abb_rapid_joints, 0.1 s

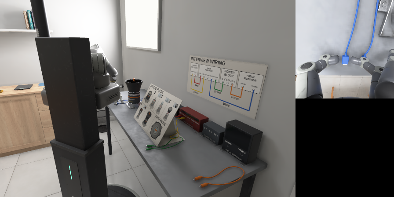R joints -42 80 -27 53 11 66 127, 671 334 11, -2 -8 -100, -59 -80 8, 30, tips 0 -28 158, 30 125 157, 0 26 160, -30 125 157. Torso joints 873. Base. Camera -583 -602 579, 85 40 -33, 43 -90 1
MoveAbsJ [-42.2,79.7,-27.2,53.1,11.1,66.0,126.6], vmax, fine, tool0;
g_MoveTo 30.4;
Set_thumb [0.0,-27.5,157.5];
Set_index [30.3,124.8,156.7];
Set_middle [0.0,26.2,159.7];
Set_ring [-30.3,124.7,156.9];
Set_torso [873.5];
Set_base [0.0,0.0,0.0];

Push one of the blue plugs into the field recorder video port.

MoveAbsJ [-42.1,80.3,-27.3,51.8,10.8,66.8,126.7], vmax, fine, tool0;
g_MoveTo 30.8;
Set_thumb [0.0,-27.5,157.4];
Set_index [30.3,124.9,156.6];
Set_middle [0.0,26.9,159.8];
Set_ring [-30.3,124.2,156.5];
